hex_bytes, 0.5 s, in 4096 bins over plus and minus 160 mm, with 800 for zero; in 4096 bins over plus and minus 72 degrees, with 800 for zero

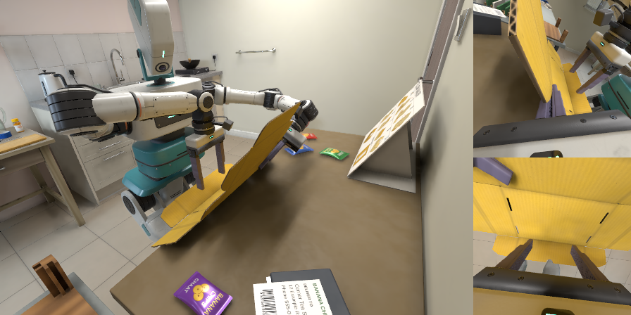R -114 404 659, 0 100 0, -56 0 -83, 100. L 50 369 663, -70 51 -50, -71 -50 49, 3. Camera 451, -3 45 89, 100 7 0

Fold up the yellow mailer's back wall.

7FCA8B62C8C186380E87C7995EB7979087F7978FFF
